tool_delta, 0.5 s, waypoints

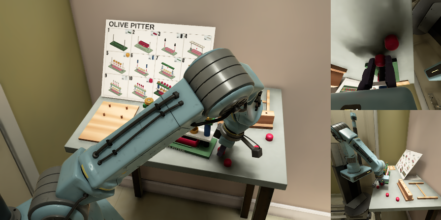R 151 707 684, -23 97 11, -43 0 -90, 23. Base. Camera 736, -2 62 79, 100 3 0

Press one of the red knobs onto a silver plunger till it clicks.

R437534430500500500487 B500500500
